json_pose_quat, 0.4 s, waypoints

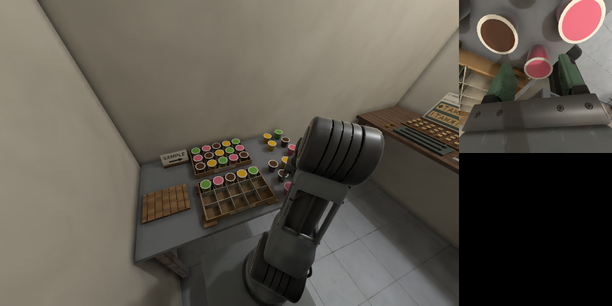R 331 -265 88, 0 0 -100, -69 -73 0, 64. Camera 18 141 662, 68 -22 -70, -31 -95 0
{"arm": {"position": [0.331, -0.265, 0.088], "rotation": [0.002, -0.929, 0.370, 0.001], "gripper": 0.064}}

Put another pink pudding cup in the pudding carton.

{"arm": {"position": [0.313, -0.334, 0.081], "rotation": [-0.001, -0.929, 0.370, 0.001]}}
